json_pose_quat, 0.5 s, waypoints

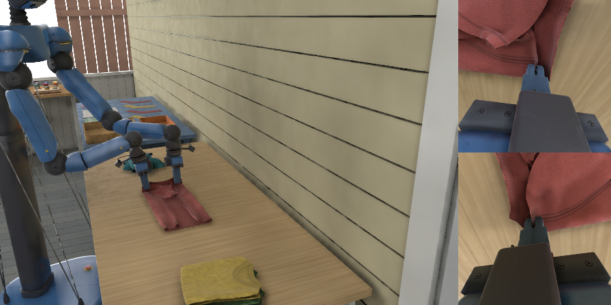R 485 -64 34, 13 7 -99, 36 -93 -2, 5. L 617 -5 33, 3 0 -100, -37 93 -1, 3. Base. Camera 858 -1726 753, 0 95 -33, 100 -1 -3
{"right": {"position": [0.485, -0.064, 0.034], "rotation": [0.023, -0.980, -0.183, -0.071], "gripper": 0.005}, "left": {"position": [0.617, -0.005, 0.033], "rotation": [0.016, -0.187, 0.982, -0.004], "gripper": 0.003}, "base": [0.000, 0.000, 0.000]}

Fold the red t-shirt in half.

{"right": {"position": [0.491, -0.087, 0.086], "rotation": [0.104, -0.968, -0.184, -0.132], "gripper": 0.003}, "left": {"position": [0.624, -0.025, 0.086], "rotation": [0.055, -0.186, 0.980, 0.030], "gripper": 0.002}}
